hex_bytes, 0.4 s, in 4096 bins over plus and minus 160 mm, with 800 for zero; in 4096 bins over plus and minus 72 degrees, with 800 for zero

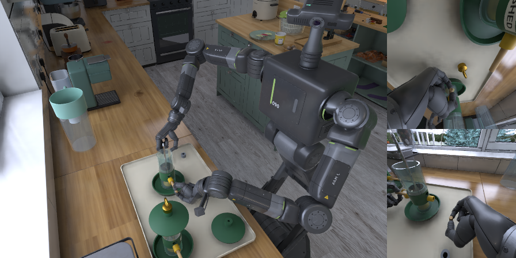R -131 808 851, 20 82 -54, -94 0 -35, 0, tips 18 35 106, 19 56 108, 6 44 70, -9 41 62, -21 40 56. L -97 795 648, -87 11 48, -16 -98 -7, 1, tips 18 -34 107, 19 -55 108, 7 -44 64, -10 -42 57, -21 -41 52. Base. Camera 860, -2 62 78, 100 3 0

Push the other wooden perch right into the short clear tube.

800800800800800800FFF8008008008008008008018017CD80080C7DD7FA80C7E3800800800800800800FFF800800800800800800800800800800800800800800800800800800
